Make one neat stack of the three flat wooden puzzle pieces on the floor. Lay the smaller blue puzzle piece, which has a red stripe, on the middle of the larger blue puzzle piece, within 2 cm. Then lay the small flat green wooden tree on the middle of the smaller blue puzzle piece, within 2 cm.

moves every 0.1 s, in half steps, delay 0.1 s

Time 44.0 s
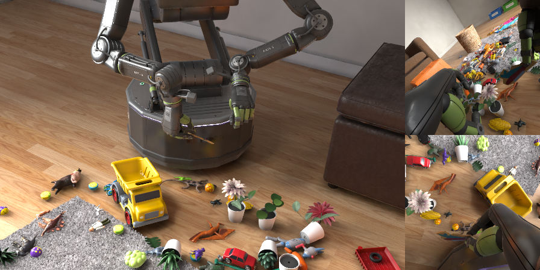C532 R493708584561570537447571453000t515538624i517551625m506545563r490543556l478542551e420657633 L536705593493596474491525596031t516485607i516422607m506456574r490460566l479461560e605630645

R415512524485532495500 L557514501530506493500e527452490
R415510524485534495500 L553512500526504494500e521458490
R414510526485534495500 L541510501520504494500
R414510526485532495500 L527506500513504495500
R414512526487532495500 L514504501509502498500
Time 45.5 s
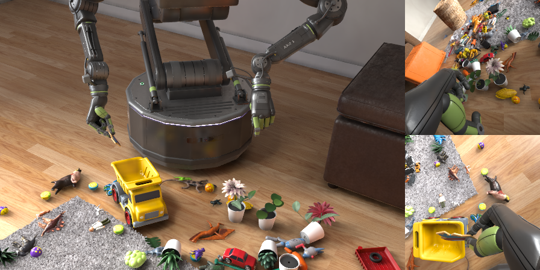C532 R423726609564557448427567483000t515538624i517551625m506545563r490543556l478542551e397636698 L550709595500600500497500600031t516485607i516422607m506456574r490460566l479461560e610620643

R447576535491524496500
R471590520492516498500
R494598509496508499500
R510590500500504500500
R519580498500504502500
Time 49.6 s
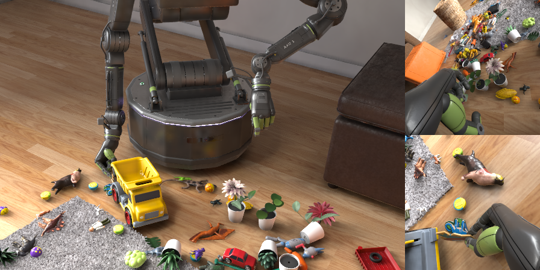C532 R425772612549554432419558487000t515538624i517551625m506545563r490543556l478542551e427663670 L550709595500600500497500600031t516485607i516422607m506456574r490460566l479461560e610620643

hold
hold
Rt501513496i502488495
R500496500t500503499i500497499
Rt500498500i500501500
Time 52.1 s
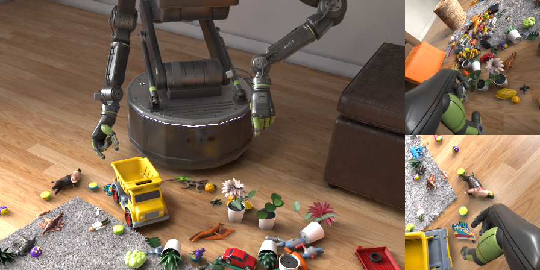C532 R423750619548554431419557487028t515518624i515577625m506544574r490540566l478539560e431652701 L550709595500600500497500600031t516485607i516422607m506456574r490460566l479461560e610620643

hold
hold
hold
R499472496503492503500t501504500i501496500
R496442491505482505500t501518497i502482497m500500498r500500498l501501498
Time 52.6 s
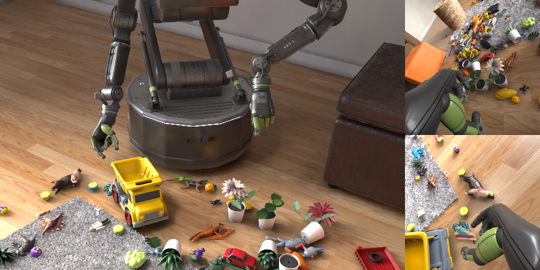C532 R423748619550555433419556486026t515518624i515576625m506544574r490540566l478539560e432651702 L550709594500600500497500600031t516485607i516422607m506456574r490460566l479461560e610620643

R494420488506474508500t500505500i500495500m499500500r500500501l501500500e506474538
R497408485508470510500t501519495i502482495m500500498r500500499l500500498e498472536
R510412482510466510500t500493501i499507501m500500501r500500501l500500501e488476526
R524430477510464510500e479484512
R539452474508464510500e466492498
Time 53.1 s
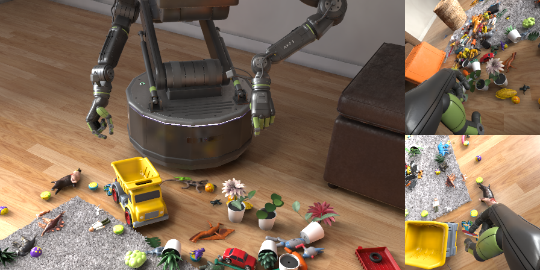C532 R425727615561565454421551467015t515526624i515568625m506544574r490540566l479539559e431646710 L550709595500600500497500600031t516485607i516422607m506456574r490460566l479461560e610619643

R551470473508466510500e452498487
R561484473508466510500e448504476
R568492470508466510500e449510462
R575498468510466510500e452516450
R577500468510466510500e466524443
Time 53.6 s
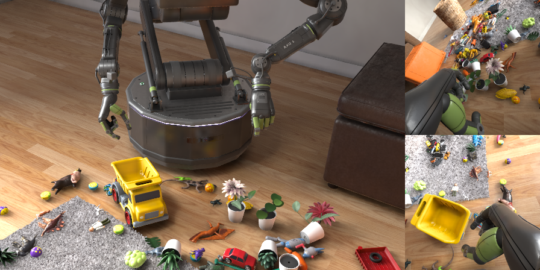C532 R442723608565574481430547446021t515522624i515572625m506544574r490540566l479539560e419648701 L550709594500600500497500600031t516485607i516422607m506456574r490460566l479461560e610619643

R575500470510466510500
R576500470510466510500
R577500468510466510500
R576500470510464508500
R578504474510464508500
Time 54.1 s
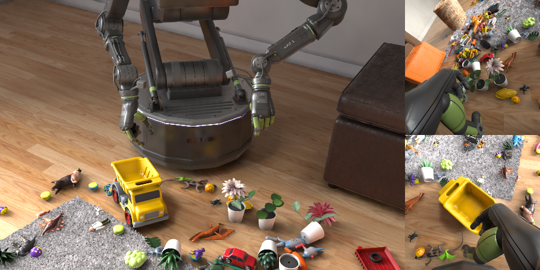C532 R463724601559580509446547430021t515522624i515572625m506544574r490540566l479539560e419657684 L550709595500600500497500600031t516485607i516422607m506456574r490460566l479461560e610620643

R577512478510466510500
R578518483508466510500
R581526487508466510500
R582534492510466510500e531514425
R580542498510466510500e525508415
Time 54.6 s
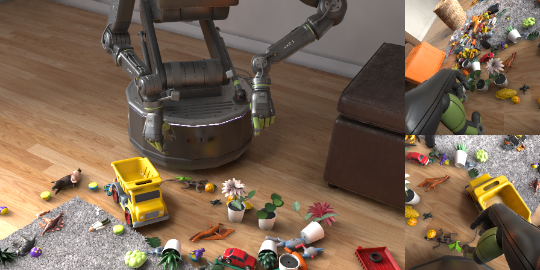C532 R484730598544583534467550420021t515522624i515572625m506544574r490540566l479539560e428663664 L550709595500600500497500600031t516485607i516422607m506456574r490460566l479461560e610620643

R571546502510466510500e523504417
R563546504508468508500e530502429
R550548505505478505500e527498443
R537550508503488503500e527498461
R524556510e531500482
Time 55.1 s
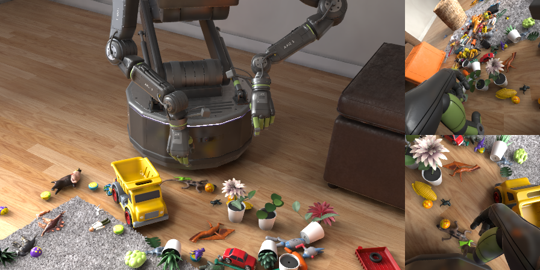C532 R499744600528583548483553417021t515522624i515572625m506544574r490540566l479539560e436664646 L550709594500600500497500600031t516485607i516422607m506456574r490460566l479461560e610620643

R518558510
R510554510
R506544508
R503526505
hold
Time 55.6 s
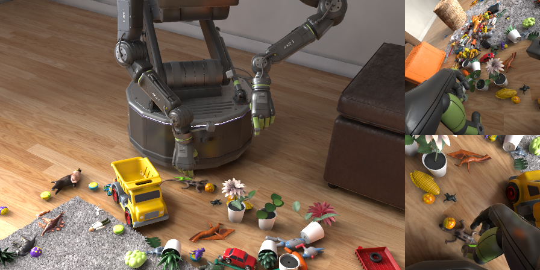C532 R501756602528583548483554417021t515522624i515572625m506544574r490540566l479539560e444664644 L550709594500600500497500600031t516485607i516422607m506456574r490460566l479461560e610620643

hold
hold
R500506502
R499514506500500502500
R496526509
R495536511
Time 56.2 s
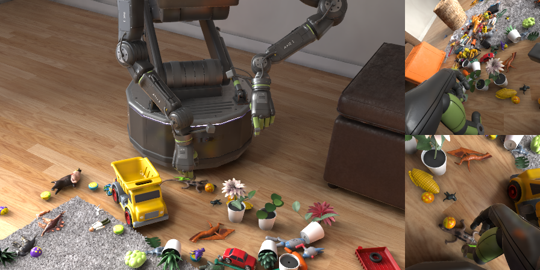C532 R501758603527583548483553417021t515522624i515572625m506544574r490540566l479539560e445664644 L550709595500600500497500600031t516485607i516422607m506456574r490460566l479461560e610620643

R495538511
R496532509
R498524508
R499516504
hold
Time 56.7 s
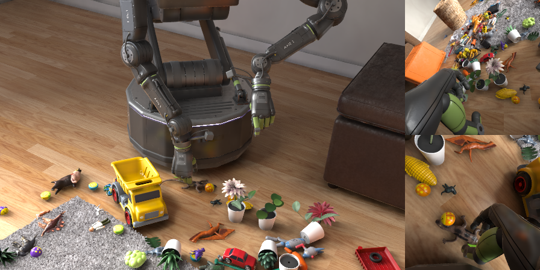C532 R500767606527584548483553417021t515522624i515572625m506544574r490540566l479539560e449663643 L550709595500600500497500600031t516485607i516422607m506456574r490460566l479461560e610620643

hold
hold
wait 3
R500502500
hold
hold
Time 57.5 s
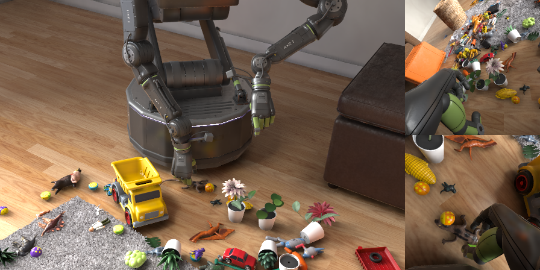C532 R500768606527584548483553417021t515522624i515572625m506544574r490540566l479539560e450663643 L550709595500600500497500600031t516485607i516422607m506456574r490460566l479461560e610620643

hold
Re495500493
R502500500e489498483
Re484496478
Re485494476
Re487494477
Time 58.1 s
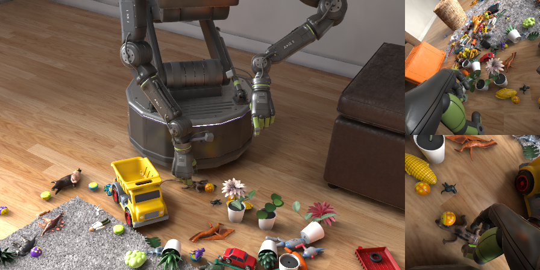C532 R500768606527584548483553417021t515522624i515572625m506544574r490540566l479539560e447662638 L550709595500600500497500600031t516485607i516422607m506456574r490460566l479461560e610620643

R500500500e489492475
R502500500e493492476
R500504500e497494485
R500506498e506498493
R500506498
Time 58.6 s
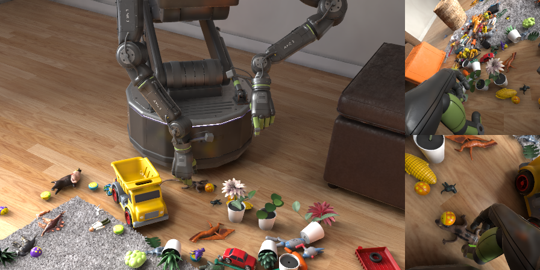C532 R500768606527584547483553417021t515522624i515572625m506544574r490540566l479539560e446661633 L550709595500600500497500600031t516485607i516422607m506456574r490460566l479461560e610620643

R500506498
R500508498
R500508500
R500506500
R500506500
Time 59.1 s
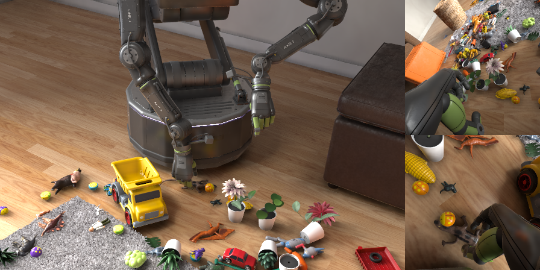C532 R500770605527584548483553417021t515522624i515572625m506544574r490540566l479539560e449661633 L550709594500600500497500600031t516485607i516422607m506456574r490460566l479461560e610620643

R502506500
R500506500
R500506500
R500506500
R502504500
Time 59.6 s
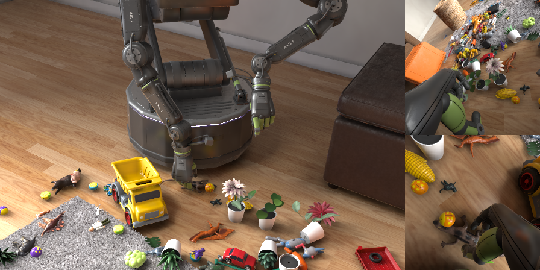C532 R500772605527584547483553417021t515522624i515571625m506544574r490540566l479539560e452661633 L550709595500600500497500600031t516485607i516422607m506456574r490460566l479461560e610620643

R500500500i500501501
hold
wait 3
Ri499502500
Rt500504500i500496500
Ri500495500
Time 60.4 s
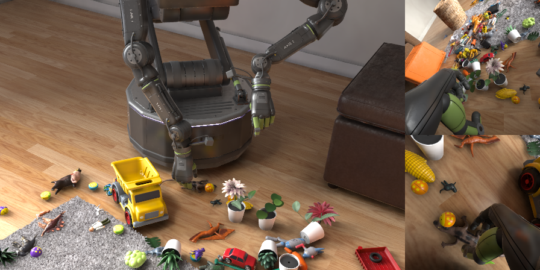C532 R500772605527584547483553417020t515522624i515570625m506544574r490540566l479539560e452661633 L550709595500600500497500600031t516485607i516422607m506456574r490460566l479461560e610620643

Rt500504500i500495500
Rt500504500i500495500
Ri500495500
Rt499503500i500495500
Rt499503500i500494500
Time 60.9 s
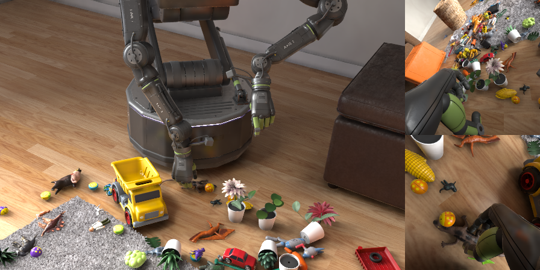C532 R500772605527584547483553417010t515528624i516562626m506544574r490540566l479539560e452661633 L550709595500600500497500600031t516485607i516422607m506456574r490460566l479461560e610620643

Rt500504500i501494500
Rt500504500i501494500
Rt500504500i501494500
Rt500504500i500494499
Rt500504500
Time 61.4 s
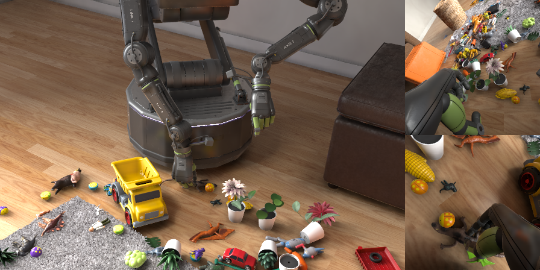C532 R500772605527584547483553417000t515534624i516553626m506544574r490540566l479539560e452661633 L550709595500600500497500600031t516485607i516422607m506456574r490460566l479461560e610620643

Rt500504500
Rt500504500i500499500
Rt500504500
R500502500t500505500
R500504500t500505500
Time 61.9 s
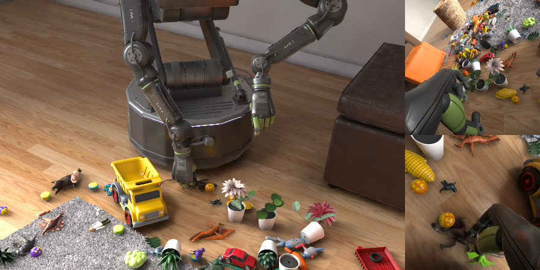C532 R500772605527584547483553417000t515539625i517552626m506544574r490540566l479539560e452661633 L550709595500600500497500600031t516485607i516422607m506456574r490460566l479461560e610620643

Rt500507498i501493498r500500499l500500499
R500502500t501509497i502490497m500500498r500500498l500500498
Rt502518492i503481492m500500497r500500497l500500497
Rt503525489i505476488m500500497r500500497
R500502500t502522491i503478490m500500497r500500497l501501497
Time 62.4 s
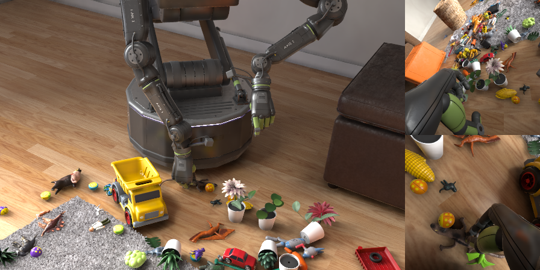C532 R500772605527584547483553417000t514541624i518549625m506544571r490540563l478539557e453660633 L550709595500600500497500600031t516485607i516422607m506456574r490460566l479461560e610620643

Rt503516494i502484493m500500497r500500497
R500502502500500500500t502510496i501490496m500500497l500501498
R500502502t502508498i501493498r500501499
Rm500500501r500501500l500500501
Rr500501501
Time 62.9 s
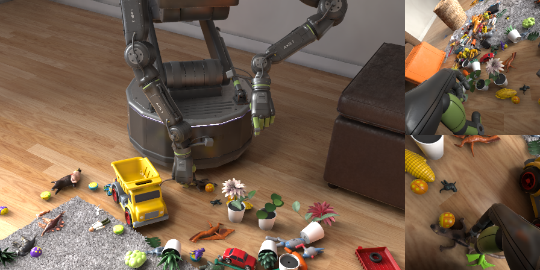C532 R500772605528584547483553417000t514539625i517549625m506544568r490541560l478540555e453660633 L550709595500600500497500600031t516485607i516422607m506456574r490460566l479461560e610620643

hold
Rm500500501r500500501
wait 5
Rt502506498i501497499m500500499
Rr500500499
Rt502505498l500500499
Rt501505498i500498499
hold
hold
Rt501504499i500502501m500500501r500500501l501499501
Rm500500502r500500502l501499502
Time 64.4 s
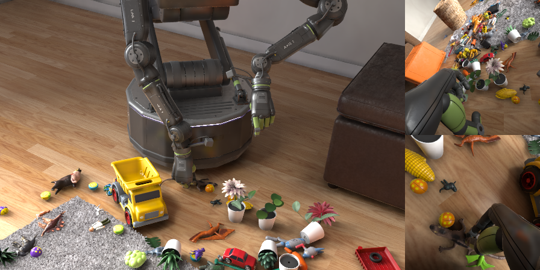C532 R500773605527584547483553417000t514538625i517548625m506544569r490541561l478540555e453660633 L550709595500600500497500600031t516485607i516422607m506456574r490460566l479461560e610620643

Rm500500502r500500502
Rt501506498i501496498m500500501
Rm500500499r499500499l500501499
R498494498m500500498
R499482496t501504499i500502500m500500499
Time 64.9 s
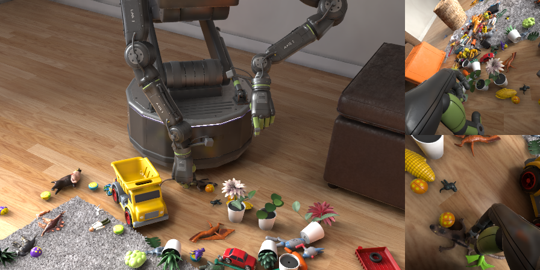C532 R500772605527584547483553417000t514538624i518548625m506544570r490541562l479540556e452661633 L550709595500600500497500600031t516485607i516422607m506456574r490460566l479461560e610620643

R497476497m500500501r500500501l500500501
R494478499500498500500l500499501
R492482498502492500500
R494488499506486501500i500502500m500500501
R494490499506482501500
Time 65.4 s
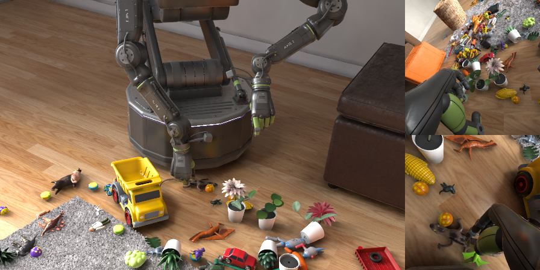C532 R498767605525583549486553417000t514538625i518549625m506544570r490541563l478539557e444661632 L550709595500600500497500600031t516485607i516422607m506456574r490460566l479461560e610620643

R494490499506478501500t501504499
R494488499506478501500r500500501l501500501
R494488499506478501500
R492488500506478501500i500502500
R490486500508478502500t501503499
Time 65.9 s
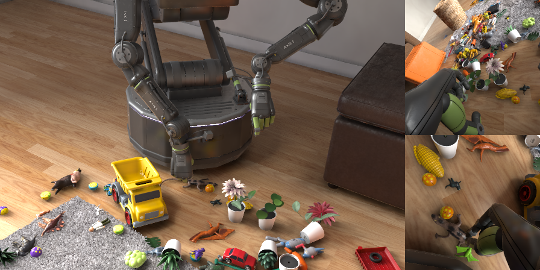C532 R496764605513581558502558418000t514538625i518549625m506544571r490540564l479539558e442659628 L550709594500600500497500600031t516485607i516422607m506456574r490460566l479461560e610620643

R490486500508478502500
R492486500506478501500
R492486500506478501500i500502500
R490486500505478503500i500502500r500500499l500500499
R490486500505480503500i500502500
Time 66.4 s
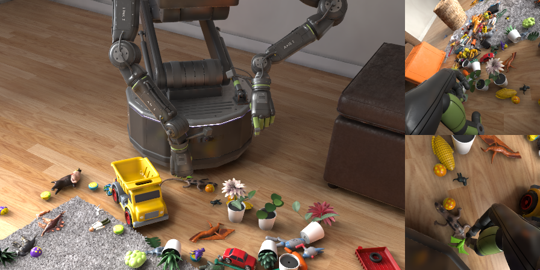C532 R493760605499577564518563424000t514538624i518549625m506544571r490541564l479539558e441657625 L550709595500600500497500600031t516485607i516422607m506456574r490460566l479461560e610620643

R490486500506480501500i500502500
R492488500506480501500i500502500m500500499
R494490501506484501500i500502500
R496492501504490501500i500502500
Ri500502500
